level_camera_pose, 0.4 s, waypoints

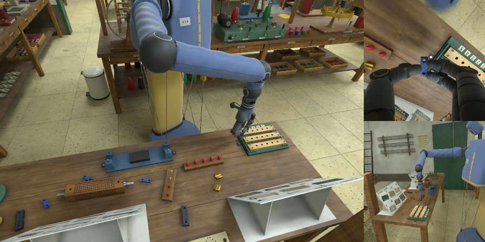R 318 764 735, 0 100 0, 72 0 70, 8, tips 0 -16 159, 15 14 160, -15 15 160. Base. Camera 880, 2 68 73, 100 -2 0
R580691434500600500572500570008t500500500i500500500m500500500 B500500500

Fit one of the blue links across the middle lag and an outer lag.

R617692440501600499589499545000t500504498i500496498m500498499
